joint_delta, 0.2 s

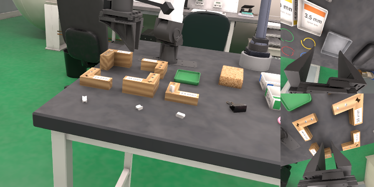R joints -37 -11 122 69 90 67, 247 -392 88, 0 -1 -100, 97 -24 0, 24. L joints 0 23 80 76 89 3, 395 294 109, 2 -1 -100, -5 100 -1, 75. Camera 1014 -281 287, -91 -10 -40, -14 99 8

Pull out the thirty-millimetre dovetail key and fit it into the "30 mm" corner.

R635557454488500473499
